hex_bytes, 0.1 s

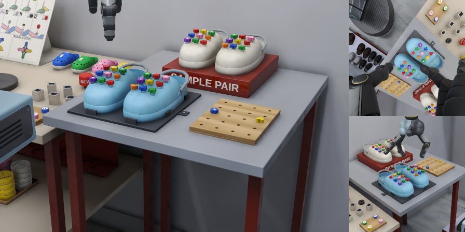R -151 311 1240, 1 100 1, -17 -1 99, 70, tips 0 -48 175, 30 125 157, 0 45 176, -30 124 157. Camera 1386, 1 40 92, 100 -1 0

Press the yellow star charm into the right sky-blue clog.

8047FA7DE8008008008BF800800800800800800800800800800800800
